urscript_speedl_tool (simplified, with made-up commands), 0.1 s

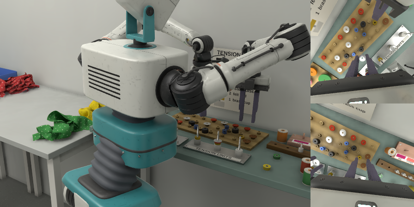R 346 495 1271, -1 100 0, 92 1 -38, 33. L 178 484 1312, 3 100 3, 24 2 -97, 27. Base. Camera 585, 0 33 95, 100 0 0

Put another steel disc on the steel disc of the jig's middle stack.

right: speedl(in_tool([0.039, 0.041, 0.003, 0.00, 0.00, 0.00]), a=5)
right: rq_move(189)
left: speedl(in_tool([0.015, 0.234, -0.015, 0.00, 0.00, 0.00]), a=5)
left: rq_move(213)
set_base([0.000, 0.000, 0.00])
